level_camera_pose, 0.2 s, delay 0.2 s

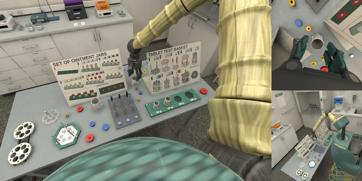R -7 624 641, 0 100 0, -78 0 63, 60. Base. Head -20 51. Camera 1602, 0 78 63, 100 0 0
R498656410500600500422500563060 B500500500 E500500

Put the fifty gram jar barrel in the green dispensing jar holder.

R498663411
